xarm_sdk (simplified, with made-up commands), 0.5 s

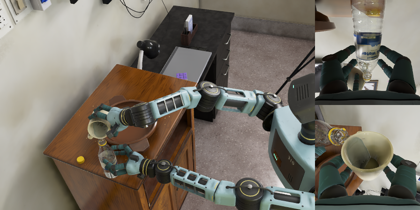R 731 -287 1193, 66 -55 -51, 39 -32 86, 68, tips 19 -42 131, 19 43 131, -19 42 131, -19 -42 131. L 732 -218 1060, 81 -59 -3, 59 81 0, 49, tips 19 32 131, 19 -33 131, -19 -34 131, -19 33 131. Camera 650 611 2122, -11 -70 -71, -96 25 -10
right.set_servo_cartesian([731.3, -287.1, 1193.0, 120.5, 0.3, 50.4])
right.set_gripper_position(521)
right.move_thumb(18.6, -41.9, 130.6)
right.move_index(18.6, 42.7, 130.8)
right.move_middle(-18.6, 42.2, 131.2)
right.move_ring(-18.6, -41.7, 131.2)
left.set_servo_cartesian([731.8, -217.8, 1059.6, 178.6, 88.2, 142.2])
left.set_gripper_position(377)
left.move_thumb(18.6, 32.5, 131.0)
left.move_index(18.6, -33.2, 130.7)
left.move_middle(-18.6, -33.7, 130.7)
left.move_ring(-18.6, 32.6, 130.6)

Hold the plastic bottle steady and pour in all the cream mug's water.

right.set_servo_cartesian([733.6, -284.8, 1197.9, 117.8, 5.1, 52.3])
right.set_gripper_position(409)
right.move_thumb(18.5, -19.6, 127.4)
right.move_index(18.6, 7.3, 123.8)
right.move_middle(-18.6, 7.9, 124.3)
right.move_ring(-18.6, -8.3, 124.3)
left.set_servo_cartesian([731.6, -217.8, 1059.8, 178.6, 88.2, 142.2])
left.set_gripper_position(267)
left.move_thumb(18.6, 28.9, 129.7)
left.move_index(18.6, -27.2, 130.0)
left.move_middle(-18.6, -27.5, 130.0)
left.move_ring(-18.6, 26.2, 129.7)
